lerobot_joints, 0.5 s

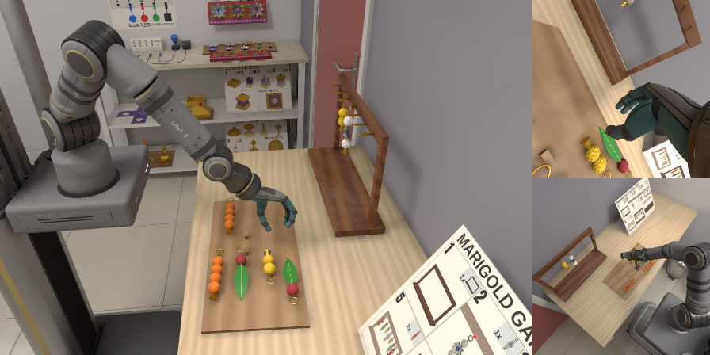R joints 47 36 26 114 -31 -8 -15, 521 -150 90, 12 -21 -97, 97 22 8, 33, tips 12 17 104, 18 62 105, 4 62 105. Torso joints 588. Base. Camera 449 -884 703, 6 84 -55, 100 -8 -2
{"j1.pos": 46.8, "j2.pos": 36.1, "j3.pos": 25.9, "j4.pos": 114.0, "j5.pos": -31.3, "j6.pos": -7.6, "j7.pos": -15.3, "grip.pos": 40, "thumb_x.pos": 12.3, "thumb_y.pos": 16.8, "thumb_z.pos": 104.4, "index_x.pos": 18.0, "index_y.pos": 61.9, "index_z.pos": 105.3, "middle_x.pos": 3.8, "middle_y.pos": 62.1, "middle_z.pos": 104.8, "t1.pos": 588.0, "forward.pos": 0.0, "left.pos": 0.0, "turn_left.pos": 0.0}

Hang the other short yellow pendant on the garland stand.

{"j1.pos": 69.4, "j2.pos": 50.9, "j3.pos": 40.7, "j4.pos": 104.1, "j5.pos": -35.3, "j6.pos": 6.6, "j7.pos": -14.6, "grip.pos": 40, "thumb_x.pos": 12.4, "thumb_y.pos": 16.6, "thumb_z.pos": 104.4, "index_x.pos": 18.0, "index_y.pos": 61.6, "index_z.pos": 105.2, "middle_x.pos": 3.8, "middle_y.pos": 62.2, "middle_z.pos": 104.8, "t1.pos": 588.0, "forward.pos": 0.0, "left.pos": 0.0, "turn_left.pos": 0.0}
